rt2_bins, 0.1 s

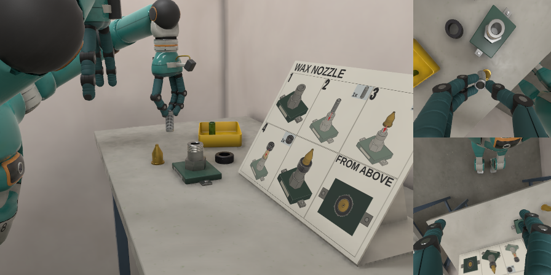R 361 -89 259, 0 0 -100, 0 100 0, 126, tips 0 -75 146, 12 74 147, -12 74 147. L 466 242 144, -1 0 -100, -65 -76 0, 10, tips 0 14 145, 12 -14 146, -12 -14 146. Base. Camera 491 -750 342, 7 96 -27, 100 -8 -2

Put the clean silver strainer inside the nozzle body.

0 128 128 128 128 128 128 0 128 128 128 128 128 128 128 128 128 139 113 130 128 126 121 255 128 128 128 128 128 128 128 128 128 128 128 128
